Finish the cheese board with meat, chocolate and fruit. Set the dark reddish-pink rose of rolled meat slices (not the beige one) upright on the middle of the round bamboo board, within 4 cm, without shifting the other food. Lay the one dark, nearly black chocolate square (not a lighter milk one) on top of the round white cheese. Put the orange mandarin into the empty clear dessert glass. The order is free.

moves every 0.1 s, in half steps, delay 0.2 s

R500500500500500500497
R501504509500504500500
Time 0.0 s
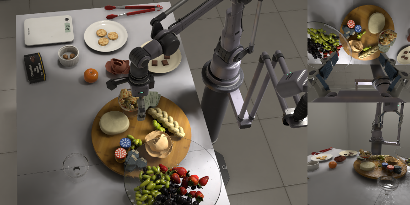C554 R499798465500600501483499599106

R504508524500510500494
R506514546500518500500
R508522564500528500494
R510528579500534500500
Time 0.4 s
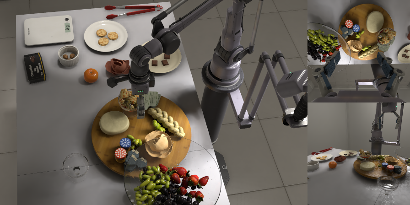C554 R499799469500600501488499599097

R510530586500536500493
R510530586500536500500
R510528586502536499494
R511528588502536499500
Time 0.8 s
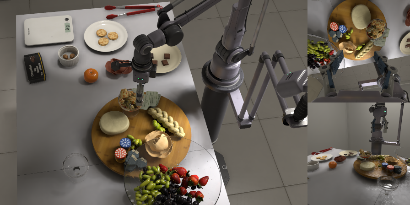C554 R501805486500600500514500599084

R511530588500536500494
R510530586500536500500
R510528586503536501494
R511530588503538501500
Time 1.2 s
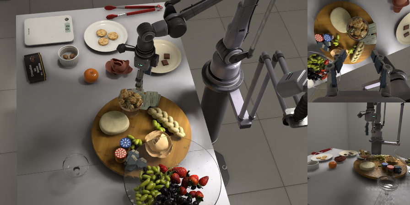C554 R504812506500600499540501592071

R510530586502536499493
R510528586502536499500
R510528586500536500494
R510530586500538500500
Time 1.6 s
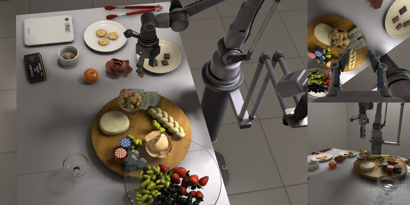C554 R506818525500600500564500577057

R508528586503538501494
R509528584503536501500
R510530582502536499494
R507532577502536499500
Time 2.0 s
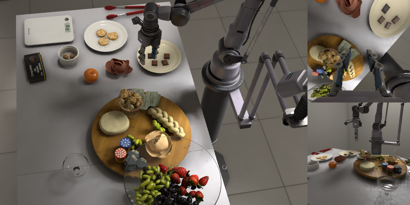C554 R508824544500600500583500556044

R507532574502536499500
R507538574502534499500
R508546578500530500500
R509554580501528502500
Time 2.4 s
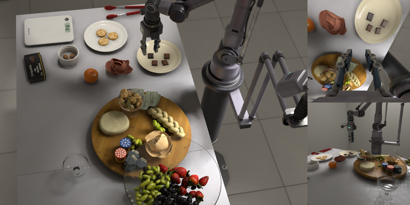C554 R510832561500600500595500531038

R509562577503528501500
R507560567502526499500
R506550553502522499500
R504532533502514499500
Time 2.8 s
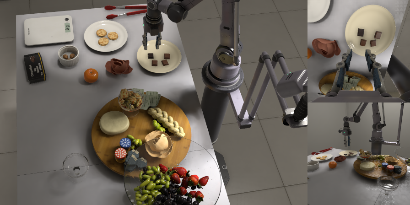C554 R512845578500600500600500510038

R501514513
hold
R499500498500500500500
R499498498500500500497
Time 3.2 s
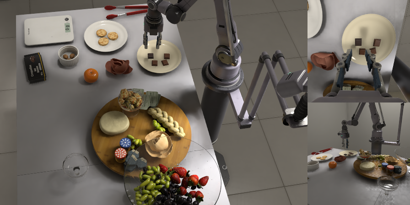C554 R513851584500600500600500501038

R499512503
R498536508500498500500
R498550511500496500500
R498552511500496500500
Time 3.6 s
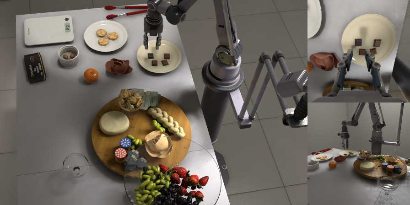C554 R513853585500600500600500501035

R498548508
R498540504
R500528500
R500514500
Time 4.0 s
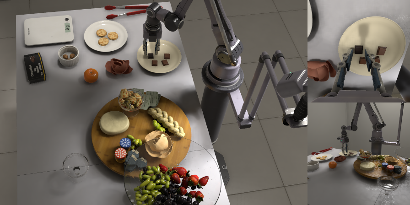C554 R513864587500600500600500503035

R500506500
hold
hold
R500498500500500500487
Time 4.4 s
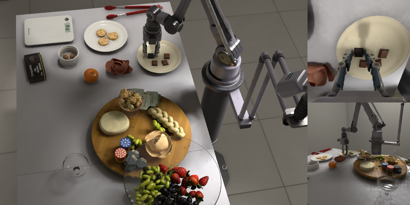C554 R513867587500600500600500504035

hold
hold
hold
R500500500500500500497
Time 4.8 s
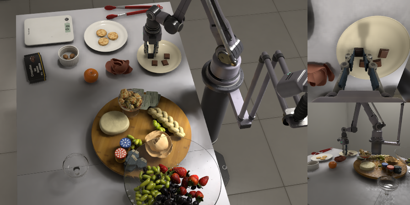C554 R513867587500600500600500504023

hold
R499498498
R499484498
R499466498
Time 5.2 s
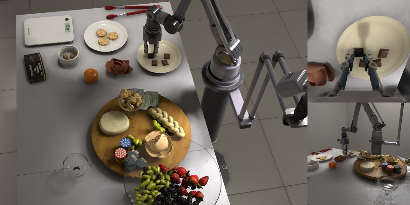C554 R513867587500600500600500503023

R499454491
R496452486
R495454484
R495460484
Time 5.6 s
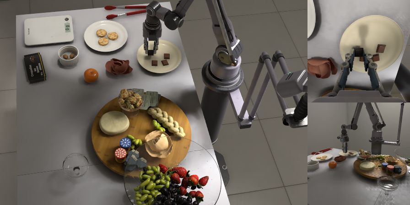C554 R512859585500600500600500504023

R495476489
hold
R500500500
hold
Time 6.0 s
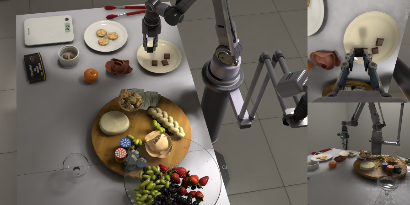C554 R511852583500600500600500504023

R500496500
R500474500
R500450500
R500426500
R500408496
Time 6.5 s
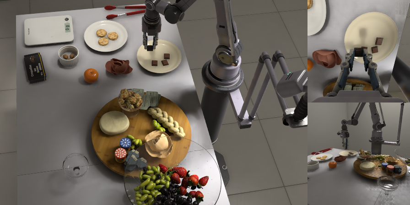C554 R511848583500600500600500504023

R492406477
R482420454
R473450429500502500500
R466478410
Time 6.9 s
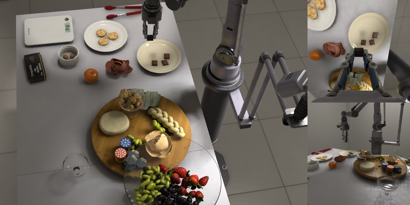C554 R510829579500600500600500503023

R463494402500502500500
R462498401498502501500
R464500400498504501500
R462500401
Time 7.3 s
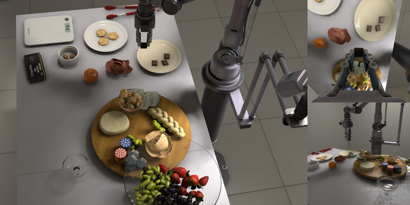C554 R503824560500600501600500502023

R461500399498502501500
R462500401497502499500
R462500401497504499500
R462500401
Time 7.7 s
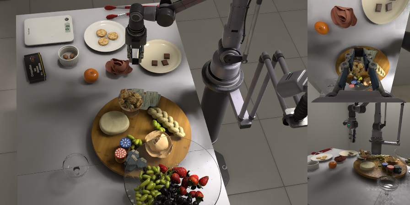C554 R494824538500600501600500500023

R462500401498502501500
R462500401498502501500
R462500401500504500500
R460502402
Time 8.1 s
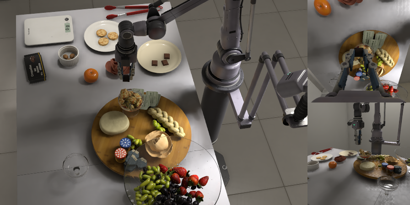C554 R486824516500600500600500498023

R462512403498502501500
R467526412498502501500
R477556439497502499500
R486582464497502499500
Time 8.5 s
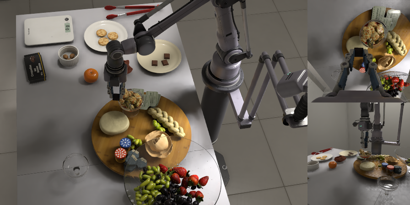C554 R478826495500600501600500495023

R493582485
R498568497
R501552502
R501542502
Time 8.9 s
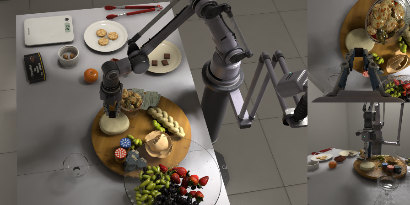C554 R475842488500600500600500494023

R500536500
R500530500
R500518500
R500510500
